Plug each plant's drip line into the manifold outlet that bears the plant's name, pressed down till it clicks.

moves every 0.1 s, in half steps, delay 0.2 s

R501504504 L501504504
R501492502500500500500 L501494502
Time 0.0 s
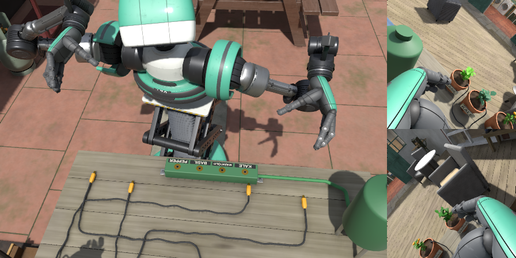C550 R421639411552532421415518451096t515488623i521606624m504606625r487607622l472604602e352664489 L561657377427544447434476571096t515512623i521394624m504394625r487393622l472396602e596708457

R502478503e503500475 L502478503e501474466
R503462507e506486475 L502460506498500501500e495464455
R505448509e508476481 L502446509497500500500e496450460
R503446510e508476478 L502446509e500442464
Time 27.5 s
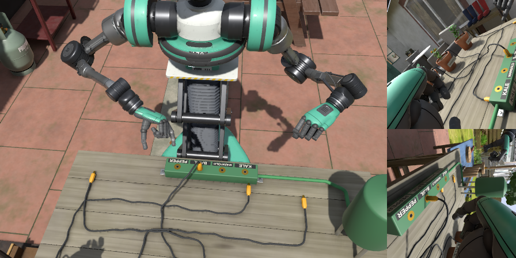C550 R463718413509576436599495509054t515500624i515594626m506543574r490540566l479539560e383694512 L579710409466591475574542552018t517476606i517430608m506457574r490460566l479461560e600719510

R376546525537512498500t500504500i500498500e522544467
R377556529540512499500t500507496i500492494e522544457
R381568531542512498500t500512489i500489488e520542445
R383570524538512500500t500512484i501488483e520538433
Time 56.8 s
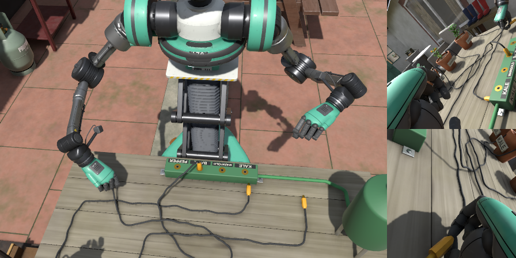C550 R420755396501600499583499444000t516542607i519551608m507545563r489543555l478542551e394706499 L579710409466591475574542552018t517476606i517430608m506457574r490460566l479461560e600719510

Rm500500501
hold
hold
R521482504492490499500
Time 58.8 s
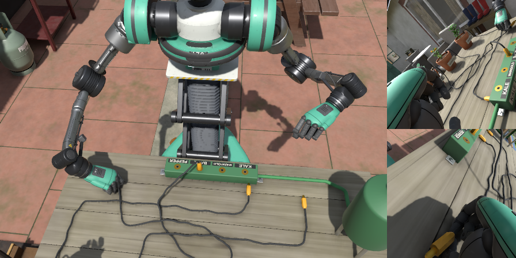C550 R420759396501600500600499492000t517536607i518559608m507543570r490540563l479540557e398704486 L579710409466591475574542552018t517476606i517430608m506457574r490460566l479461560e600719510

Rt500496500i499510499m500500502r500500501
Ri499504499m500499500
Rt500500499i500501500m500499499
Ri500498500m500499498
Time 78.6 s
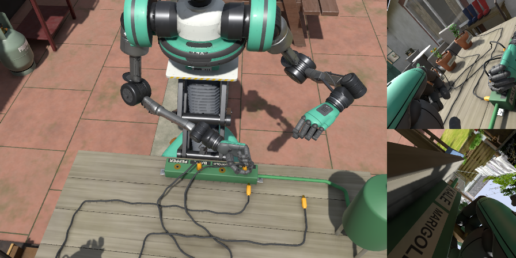C550 R538741395529511405595510530000t517543608i519551610m506546561r490543556l478542551e437729495 L579710409466591475574542552018t517476606i517430608m506457574r490460566l479461560e600719510

R510514525
hold
hold
hold
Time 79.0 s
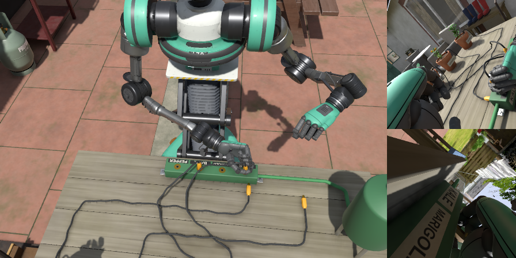C550 R538741395530507405594513530000t517543608i519551610m506546561r490543556l478542551e437729495 L579710409466591475574542552018t517476606i517430608m506457574r490460566l479461560e600719510

R510510525i508473471m500499502
R510506525t505521482i505480480m500500502r500499502l501500501
Rt502503494i501498492m500498506r500499503l501498506
R511506527t501488499i499512497m500497509r500498508l501498505
R511506530t501485501i499514498m500498513r500498507l501498506
R511506530t500485502i499512497m500499512
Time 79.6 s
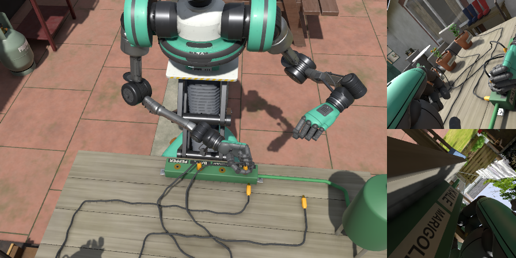C550 R538741395530507405594514530000t517542607i519552610m506546561r490542558l478541553e437729495 L580711409466591475574542552018t517476606i517430608m506457574r490460566l479461560e600719510

R509500521t500493499m500501508r500500502l500500502
Rt500499499i500501500m500500502r500500502l500500501
R510502513504498499500t500502499i500498501r500500501l500500501
R510500513509498498500t500502500
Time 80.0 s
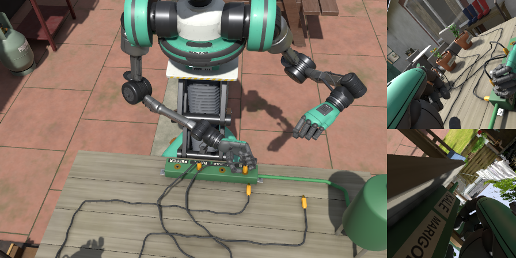C550 R539741398530508405594514531014t518526608i517567607m506543575r490541565l479539559e437730497 L580710410466591475574542552018t517476606i517430608m506457574r490460566l479461560e600719510

R510496515516498495500m500500499
R510494515523498494500
R508494514526498494500
R508494514526498494500
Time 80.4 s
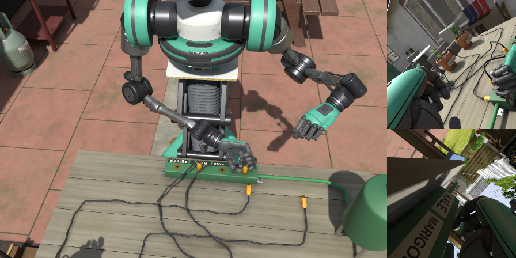C550 R539741398530514406594510531012t518528607i517566608m506543575r490541566l478539559e438730497 L580710409466591475574542552018t517476606i517430608m506457574r490460566l479461560e600719510

R508496514520498497500
R508496514513498497500
R507500512506498498500
R507502512
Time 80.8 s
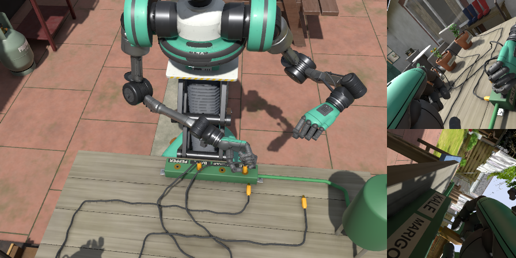C550 R539741398531530409595501532011t518528607i517566608m506543574r490541566l478539559e438729495 L580710409466591475574542552018t517476606i517430608m506457574r490460566l479461560e600719510

hold
hold
R509502511
R511502507t500502500i500497500
Rt500504500i501495500
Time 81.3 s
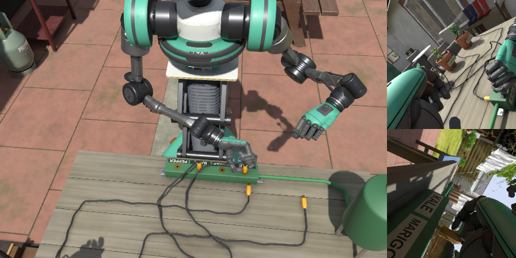C550 R539740398531532410595499532011t518528607i517566608m506543574r490541566l478539559e438729495 L580710409466591475574542552018t517476606i517430608m506457574r490460566l479461560e600719510

Ri501494500
R507502512t500503500i501494500
Rt500498500i501494500
Rt500501498i500497498
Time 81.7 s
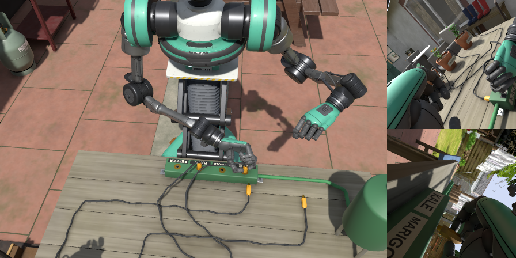C550 R539740397531532410595499532006t518531607i518560608m506543574r490541566l478539559e439729494 L580710409466591475574542552018t517476606i517430608m506457574r490460566l479461560e600719510

Rt500508495i501492494m500500498r500500498l501501498
Rt501515492i502487491m500500497r500500497
Rt502516492i503486491m500500497r500500497l501500497
Rt501516493i501484491m500500497r500500497l501500497
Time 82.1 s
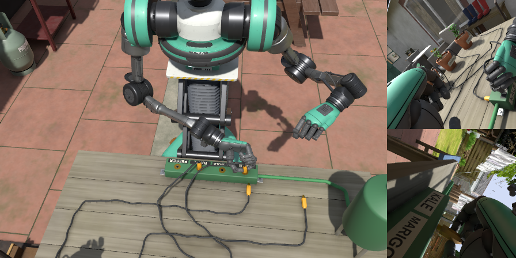C550 R539740397531532410595499532003t518532606i519558607m506544573r490541565l479539558e439729494 L580710409466591475574542552018t517476606i517430608m506457574r490460566l479461560e600719510

Rt501516492m500500497r500500497
Ri502484490m500500497r500500497l500500498
Ri503483490m500500497r500500497l500500498
R507502515
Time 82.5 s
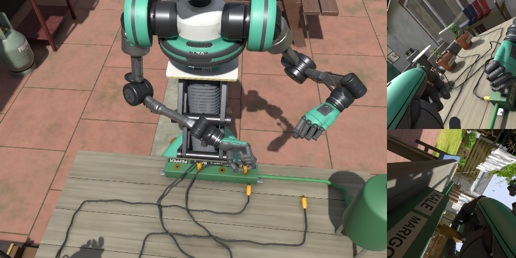C550 R539740397531531410595499532001t518534605i519557608m506544568r490540561l479539555e439729494 L580710409466591475574542552018t517476606i517430608m506457574r490460566l479461560e600719510

Rm500500497r500501497l500501498
R507504515t503522487i505478484
R508506517t504526482i507474479m500501498
R508508519t504527482i507473478m500501498r500501499l500501499
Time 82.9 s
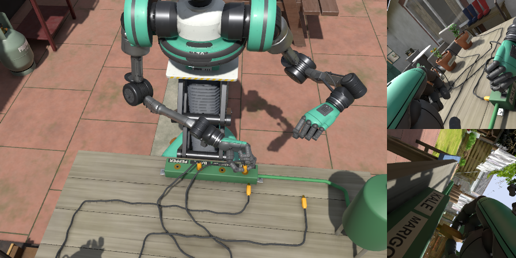C550 R539740397531531410595499532001t518535605i518557608m507544565r490541558l479540552e439729494 L580710409466591475574542552018t517476606i517430608m506457574r490460566l479461560e600719510

R507512518
R505516519503496500500t504526483i507474478r500501499l500501499
R505520522t504526481i506475478r499501499
R502526524t505527479i506476477
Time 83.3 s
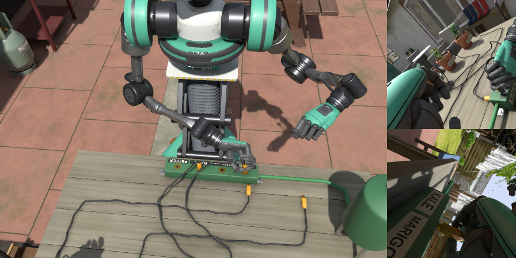C550 R539740397531530410595499532000t518539605i519551607m506546561r490542556l478541551e439729494 L580710409466591475574542552018t517476606i517430608m506457574r490460566l479461560e600719510

hold
R503526523t506528477i507475475
hold
Rt506528476i507474473
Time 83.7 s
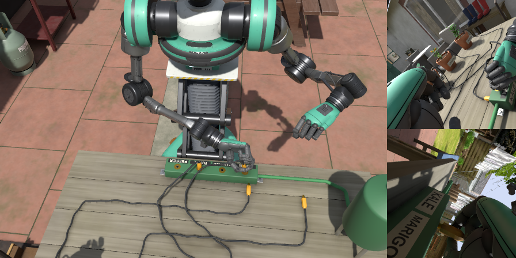C550 R539740397531531410595498532000t517540606i519551608m506546560r490543555l478542551e438729494 L580710410466591475574542552018t517476606i517430608m506457574r490460566l479461560e600719510

hold
Rt507528476i507474473
R509524524501496507500
R511522520504496512500t507528475
